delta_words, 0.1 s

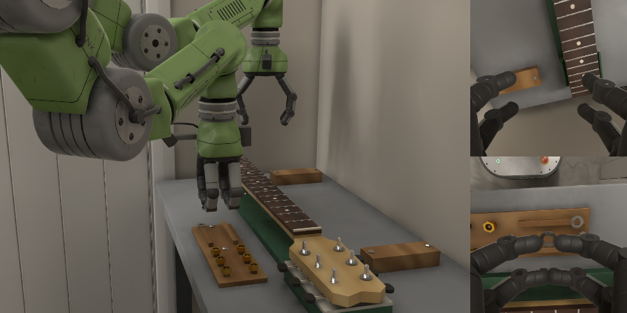R -27 305 863, 0 100 1, -22 -1 97, 10, tips 18 -13 131, 18 13 130, -18 6 130, -18 -7 130. L 62 208 1163, 0 100 0, -100 0 3, 66, tips 19 41 146, 18 -41 146, -18 -41 146, -18 41 146. Base. Camera 1222, 0 24 97, 100 0 0

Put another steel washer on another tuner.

R right 21 up 27 near 33 tipnear 1 cw 9 close 10t500504498i500494497m500496498r500503498 L right 0 open 1t500500500i500499500m500499500r500501500 B500500500
